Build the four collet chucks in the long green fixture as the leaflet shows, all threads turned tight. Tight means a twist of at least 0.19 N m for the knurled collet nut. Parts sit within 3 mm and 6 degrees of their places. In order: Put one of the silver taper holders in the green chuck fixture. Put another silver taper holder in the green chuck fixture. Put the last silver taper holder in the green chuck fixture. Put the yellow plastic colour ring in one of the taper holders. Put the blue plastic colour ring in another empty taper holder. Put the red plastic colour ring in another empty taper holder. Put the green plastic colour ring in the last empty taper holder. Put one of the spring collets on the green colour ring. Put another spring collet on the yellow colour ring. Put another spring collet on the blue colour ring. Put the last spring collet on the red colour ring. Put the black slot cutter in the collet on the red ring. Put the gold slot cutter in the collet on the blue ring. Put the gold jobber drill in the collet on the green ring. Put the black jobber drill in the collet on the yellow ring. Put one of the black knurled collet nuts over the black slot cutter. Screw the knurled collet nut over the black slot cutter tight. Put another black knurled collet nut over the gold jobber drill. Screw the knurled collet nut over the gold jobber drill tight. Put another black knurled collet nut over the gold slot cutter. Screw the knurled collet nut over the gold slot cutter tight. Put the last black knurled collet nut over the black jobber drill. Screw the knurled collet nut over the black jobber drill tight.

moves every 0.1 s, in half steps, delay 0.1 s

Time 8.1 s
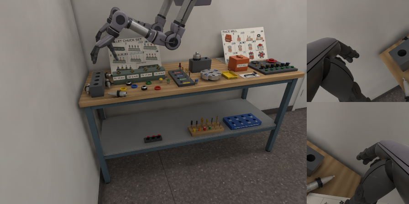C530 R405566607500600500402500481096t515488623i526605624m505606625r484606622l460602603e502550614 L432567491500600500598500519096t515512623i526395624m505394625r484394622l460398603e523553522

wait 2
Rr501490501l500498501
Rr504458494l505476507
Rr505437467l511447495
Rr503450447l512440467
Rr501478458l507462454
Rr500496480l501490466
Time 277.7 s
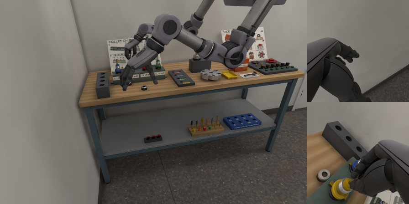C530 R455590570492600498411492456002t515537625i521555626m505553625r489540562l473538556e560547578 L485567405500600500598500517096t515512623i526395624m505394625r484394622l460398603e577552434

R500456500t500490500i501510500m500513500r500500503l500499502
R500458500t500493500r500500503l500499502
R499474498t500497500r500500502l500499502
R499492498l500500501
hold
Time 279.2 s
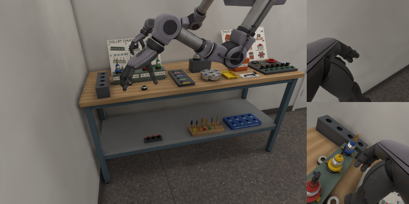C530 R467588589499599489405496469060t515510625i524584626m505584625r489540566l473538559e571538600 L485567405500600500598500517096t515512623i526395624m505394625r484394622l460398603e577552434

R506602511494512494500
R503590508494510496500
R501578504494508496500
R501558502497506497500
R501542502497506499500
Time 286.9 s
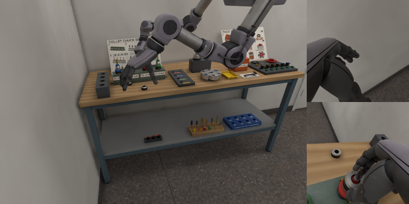C530 R478596575517598489445500417039t515519625i523573626m505572625r488542556l472540551e561540591 L485567405500600500598500517096t515512623i526395624m505394625r484394622l460398603e577552434

R509498501514502521500t500494500i501509500m500508500r500499505l500499504
R508500499514502522500t500493500i501511499m500509500
R506502498511500517500t500496500i501506500r500499505l500499505
R501502497506498511500i500501500r500499505l500499505
R500500500r500499504
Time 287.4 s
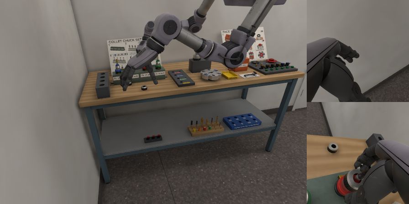C530 R479596576500600500444500417057t514511625i524584626m505582625r489541562l473538556e571542595 L485567405500600500598500517096t515512623i526395624m505394625r484394622l460398603e577552434

Rr500499503
Rl500500501
Rr500500501
hold
Rt501503500i500497500m500496500
Rt501506500i499494500m500493500
R500500500500502500500t500509500i499491500m500490500
Rt500511500i499489500m500489500
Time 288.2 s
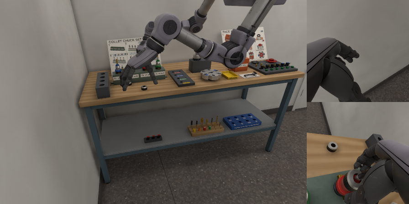C530 R479596576499600500445500417048t515515625i523578626m505577626r489540566l473538559e571542595 L485567405500600500598500517096t515512623i526395624m505394625r484394622l460398603e577552434

Rt500511500i499489500m500489500
Rt500504499i500498499m500499499
R503502503500524500500t501506498i500496499m500497498r500500499l500500499
R503504503502568499500t501514496i499493497m500493496r500500497l500500497
R503502501499598498500t502518495i499489497m500489496
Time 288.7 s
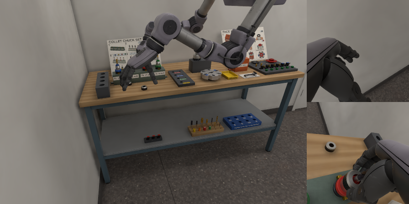C530 R479596575499600500438500421037t515521624i523573626m505573626r489540566l473538559e573542595 L484567405500600500598500517096t515512623i526395624m505394625r484394622l460398603e577552434

R504502499500608500500t502517496r500500497
R502500499501608502500i499489498r500500497l500500498
R502500499501608502500l500500498
R502500499500608500500r500500497l500500498
R501502497502612499500l500501498
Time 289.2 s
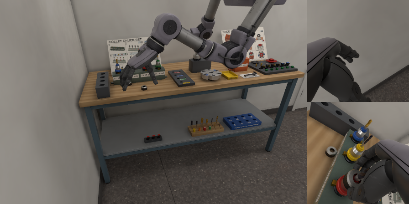C530 R479596576500600499400500507035t515523624i523573625m505572625r489540561l473538555e585553579 L485567405500600500598500517096t515512623i526395624m505394625r484394622l460398603e577552434

R501500497502588499500r500501497l500501498
R502500499502540499500
R501500502502512499500r500501498l500501498
R500500500502502499500
hold
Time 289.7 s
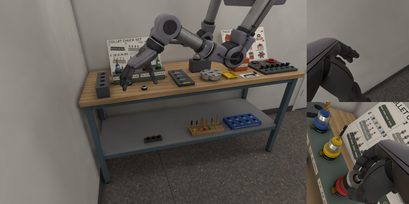C530 R479596575499600499422500563035t515522624i523573625m505572625r488541557l473539552e580558562 L485567405500600500598500517096t515512623i526395624m505394625r484394622l460398603e577552434

Rr500501499l500501499
hold
Rt501508498i500495499m500495499
R503500501t499500500i500499500m500499500r500499501l500499501
R503500501500476500500t500499500i500501500m500501500
R503500501502434499500
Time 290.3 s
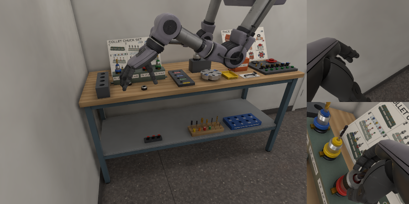C530 R479596575499600500420500560037t515521624i523574625m505573625r488542557l472540551e580558562 L484567405500600500598500517096t515512623i526395624m505394625r484394622l460398603e577552434

R501500502502404499500t500499500i500501500m500501500
R500500500500394500500m500501500
R500498500497394499500t500495500i500504500m500505500
R502498499497396499500t500492500i501508500m500508500r500499504l500499503
R500498500497396499500t500489500i501512499m500511500r500499506l500499505
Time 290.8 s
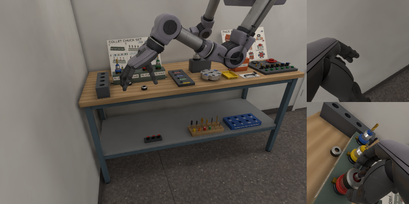C530 R480597576501600502403501475044t515518624i523578625m505577625r488541557l472539552e584551584 L485567406500600500598500517096t515512623i526395624m505394625r484394622l460398603e577552434

R498498501497392499500t500489500i501510500m500510500r500499506l500498505
R498496501497392499500i500505500r500500505l500499504
R498496501497396499500l500500503
R497498486496418499500r500500502
R494502464497458499500
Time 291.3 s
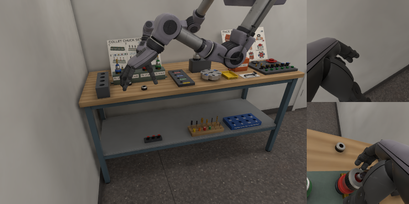C530 R480597576500600502467502406068t515506624i524589625m505588625r489540565l473538559e567542593 L485567405500600500598500517096t515512623i526395624m505394625r484394622l460398603e577552434

R503506454
R519504459
R519502464
R504502458t501505501
R483500464t500506501
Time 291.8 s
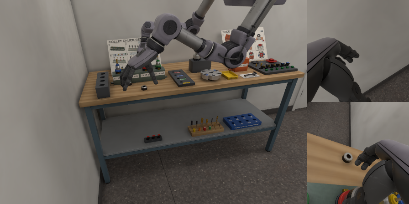C530 R482598565501600502477502403072t516501624i524589625m505588625r489540566l473538559e564545586 L485567406500600500598500517096t515512623i526395624m505394625r484394622l460398603e577552434

R462498477t499508501
R450498497t496508500
R448496514t493506500
R456496531t482505500
R476496545t479495500
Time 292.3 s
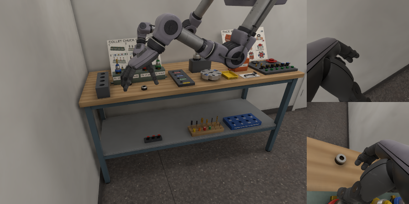C530 R474598562501600501475501403056t528518624i524589625m505588625r489540566l473538559e556545579 L485567405500600500598500517096t515512623i526395624m505394625r484394622l460398603e577552434

R510500545t485486499
R540504528t494484499
R551504505t499485499
R550504486t507489500
R536504470t511497501
